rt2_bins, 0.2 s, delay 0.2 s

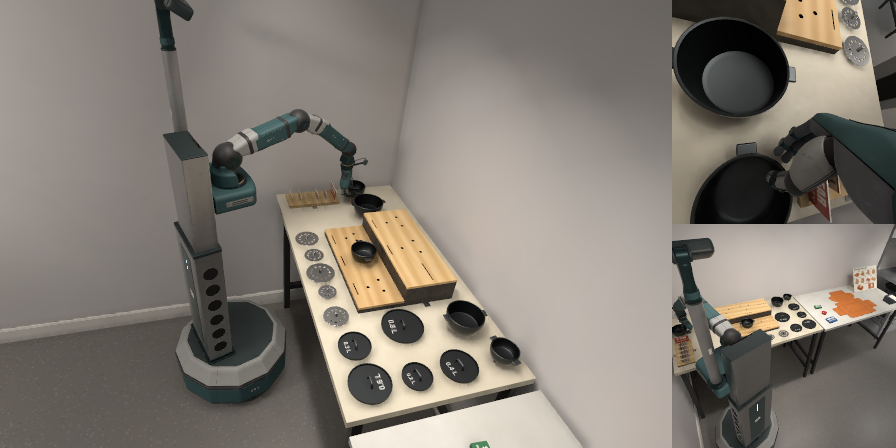R 715 54 73, 50 29 -81, -71 -39 -58, 23, tips 15 28 124, 24 66 126, 6 66 125. Base. Camera -432 -1439 1151, 48 67 -57, 84 -54 7

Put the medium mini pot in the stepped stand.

0 130 129 118 128 128 128 195 128 128 128 128 128 128 128 128 128 128 128 128
